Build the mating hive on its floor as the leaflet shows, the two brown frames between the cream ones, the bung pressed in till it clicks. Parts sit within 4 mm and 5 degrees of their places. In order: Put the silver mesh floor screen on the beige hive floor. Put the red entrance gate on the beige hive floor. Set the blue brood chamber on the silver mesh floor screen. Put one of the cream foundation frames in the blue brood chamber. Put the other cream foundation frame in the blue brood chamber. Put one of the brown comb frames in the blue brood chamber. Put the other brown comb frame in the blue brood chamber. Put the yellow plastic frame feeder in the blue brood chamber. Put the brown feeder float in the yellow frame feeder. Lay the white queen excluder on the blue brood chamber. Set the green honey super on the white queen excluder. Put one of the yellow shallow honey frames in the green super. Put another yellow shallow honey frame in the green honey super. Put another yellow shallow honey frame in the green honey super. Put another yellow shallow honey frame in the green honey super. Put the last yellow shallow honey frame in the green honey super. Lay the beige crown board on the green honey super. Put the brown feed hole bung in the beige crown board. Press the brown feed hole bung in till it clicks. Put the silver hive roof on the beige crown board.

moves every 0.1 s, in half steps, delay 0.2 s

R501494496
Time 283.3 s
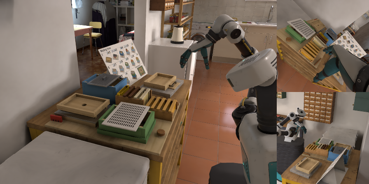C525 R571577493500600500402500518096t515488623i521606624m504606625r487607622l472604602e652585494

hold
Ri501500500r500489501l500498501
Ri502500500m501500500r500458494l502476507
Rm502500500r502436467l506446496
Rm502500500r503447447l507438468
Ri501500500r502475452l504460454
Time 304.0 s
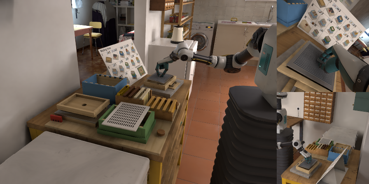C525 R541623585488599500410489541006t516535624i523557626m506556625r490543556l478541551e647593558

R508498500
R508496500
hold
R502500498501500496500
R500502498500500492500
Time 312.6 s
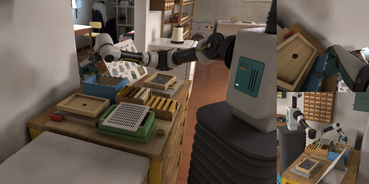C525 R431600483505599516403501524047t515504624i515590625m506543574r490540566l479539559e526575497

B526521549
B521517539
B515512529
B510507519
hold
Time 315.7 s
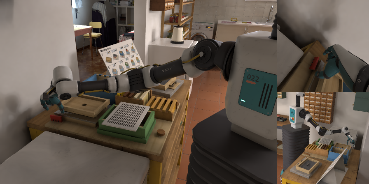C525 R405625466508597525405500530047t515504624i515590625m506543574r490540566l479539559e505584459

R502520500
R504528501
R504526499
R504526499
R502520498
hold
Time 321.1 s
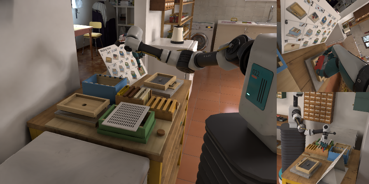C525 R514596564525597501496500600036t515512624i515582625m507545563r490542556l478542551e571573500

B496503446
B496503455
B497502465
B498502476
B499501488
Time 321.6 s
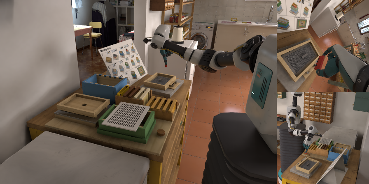C525 R552596576525597497514500599036t515512624i515582625m507545563r490542556l478542551e596573502

hold
hold
hold
hold
hold
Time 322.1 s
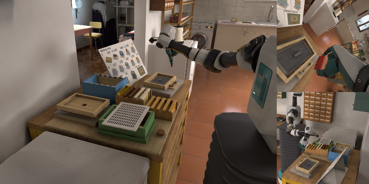C525 R556596576525597496516500599036t515512624i515582625m507545563r490542556l478542551e599573502

R505512495500506500500
R510534494500514502500
R514560493500522502500
R520574492501528504500
R521580488501530504500
R523576489501530504500
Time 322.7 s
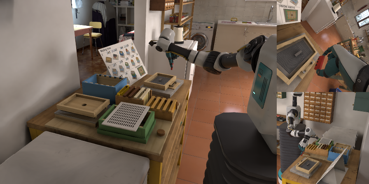C525 R558605576523597493527500596036t515512624i515582625m507545563r490542556l478542551e598577500

R519562488502524502500
R514542491502518502500
R508520493
hold
hold
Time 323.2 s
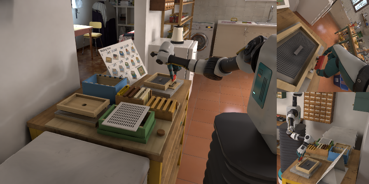C525 R562622574518598490548501588036t515512624i515582625m507545563r490542556l478542551e598583498

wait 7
R503496497
hold
hold
hold
R503496495496502501500
R504498493493502505500
R502500492490502506500
R504500493489500506500
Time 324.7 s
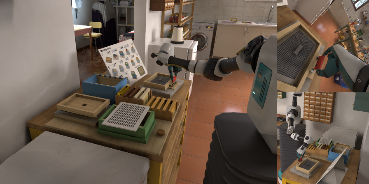C525 R562622573517598487548503588036t515512624i515582625m507545563r490542556l478542551e598582498

R502500490487500505500
R504500493489502506500
R502506492493502505500
R501508494495500503500
R498508498
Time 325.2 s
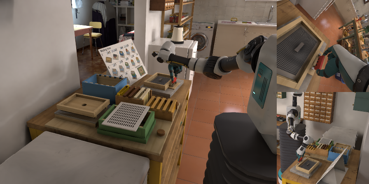C525 R562623572512597478549514586036t515512624i515582625m507545563r490542556l478542551e598580499

R495504503
R499502506
R504498509
R508496510
R509498508
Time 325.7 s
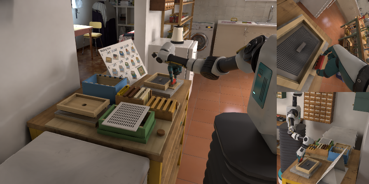C525 R562625573512596476548516586036t514512624i515582625m507545563r490542556l478542551e594581498

R506502501
R503504497
R503504495505500497500
R502502492507500495500
R502500492509500496500
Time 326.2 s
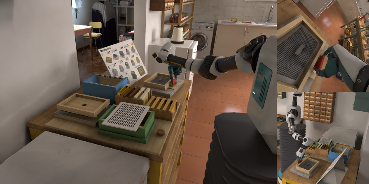C525 R562626575512596476548515586036t514512624i515581625m507545563r490542556l478542551e592581497

R502498492509500496500
R502498492509500496500
R502498492509500496500
R502498492509500496500
R502498492509500498500
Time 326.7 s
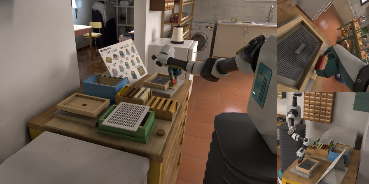C525 R562627574516597484549507587036t514512624i515581625m507545563r490542556l478542551e595584497

hold
hold
hold
hold
R501496496500500498500
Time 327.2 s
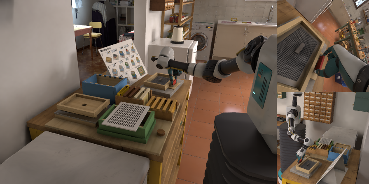C525 R563628574517598488549502587036t514512624i515581625m507545563r490542556l478542551e597585496

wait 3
Rt501509499i501492499
Rt500499500i500499500
Rt500498500i500502500
Rt500496500i500504500
Rt500496500i500506500m500499503r500499502l500499501
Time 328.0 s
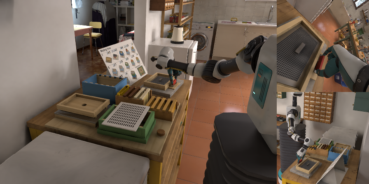C525 R562628574518598488549501587039t514510624i515582625m507545563r490542556l478542551e596585496

Rm500500506r501497503l500500503
Rt501498500i500502500m500498507r500499506l501498505
Rm500500506r500499504l500499503
R503490497m500500505r500500503l501498504
R503478497m500501504r500500502l500499504
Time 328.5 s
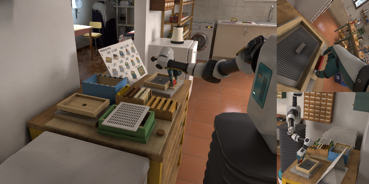C525 R562628574518598488549501587044t515506624i515588625m507543570r490540561l478540555e596585496

R503464497r500500502l501499503
R503454497r500500502
R503452497r500500502l500500501
R501458496r500500502l500500501
R503470497
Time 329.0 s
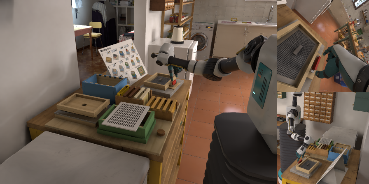C525 R563620574518598489549501587045t515506624i515588625m507544574r490540564l479539559e598582498

R502482498
hold
R501496496
hold
hold
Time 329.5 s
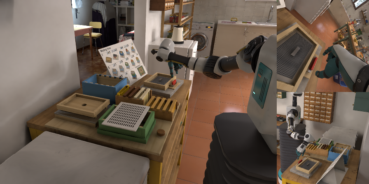C525 R563616574518598488549501587045t515506624i515588625m507544574r490540566l478539560e598580499

Rt500499500i501503500m499500504r500500501
Rt500493501i503509501m499501521r500499514l501499504
Rt500487500i505514500m498522542r498511540l501500525
Rt500484499i505512500m498555546r495544554l497524546
Ri504509498m499554530r496567541l492558540
Rm500542510r499552518l492563518
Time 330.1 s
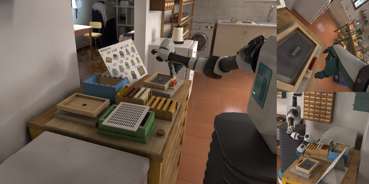C525 R563616574518598488549501587083t515491624i520603625m504576623r487562616l478547597e598580499

Rm500519500r502529500l496540499
Rr502510498l500515495
hold
R502494498t500510501i500497500m500495500r500495499l500487504
R505478503506504501500t500516501i500490500m500488500r500489500l500492504
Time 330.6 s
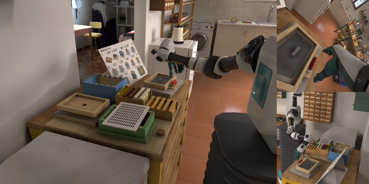C525 R563616574518598488549501587096t515488623i521602625m504606626r488606622l472601604e598580499

R510460512514510503500t500515501r500489500l500495503
R516436520520514504500t500512500m500489500r500488500l501491502
R519424525523516507500t500512500i500493499m500489500r500489500l501484501
R518432520521514507500t500513500i500489500m500488500r500489500l500487501
R516450514518512504500t500512500i500488500m500488500r500488500
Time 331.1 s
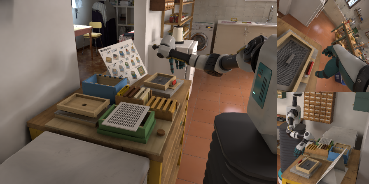C525 R565604579514599501557491581063t515510624i521589626m504588626r488587622l473580611e600576501

R509472506t500510500i500489500m500488500r500488500l499495499
R504488499504502501500t500507500i500488500m500488500r500488500l500497500
Rt500503499i500496499m500498499r500495500l500498500
R503496497t502520495i500488498m500494498r500496500l500498500
Rt500505499i500496499m500497499
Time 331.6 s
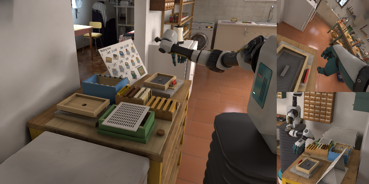C525 R567599581513599506561487578036t515522624i521573625m504573626r488572622l472575609e603573502

Rt501519495i500488498m500492499
Rt499498501i500500501m500500501
Rt499491502i500504501m500500501 B501501503
Rm500502501 B503502512
B507505526
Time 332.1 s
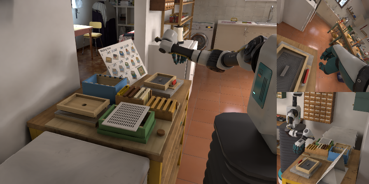C525 R566599581513599506561487579020t515533622i521567625m504570625r488571622l472573609e602573502

Ri500501500 B510508541
B513511553
B516513563
B518514570
B518515575
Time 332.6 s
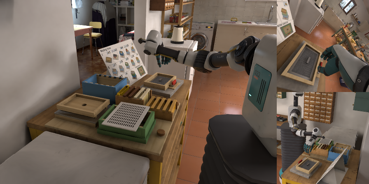C525 R529599568511599508547487587031t515524624i521570625m504570625r488571622l472573609e577573496

B519516577
B519516575
B518514571
B515513564
B513511555
